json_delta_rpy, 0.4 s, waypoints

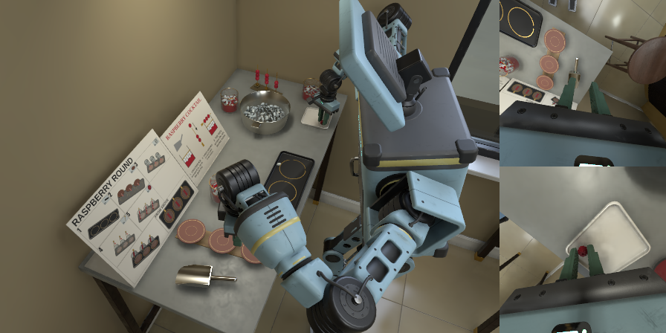R 180 -491 893, 0 1 -100, 71 -71 -1, 18. L 415 332 1183, 0 0 -100, -1 100 0, 27. Base. Camera 324 819 1970, 9 -67 -74, -99 -15 1

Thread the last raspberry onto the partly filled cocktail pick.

{"right": {"position": {"x": 37.0, "y": -32.9, "z": 45.0}, "rotation": {"roll": 0.9, "pitch": -0.2, "yaw": 0.8}, "grip": 0.15}, "left": {"position": {"x": -0.1, "y": 0.2, "z": 0.0}}}
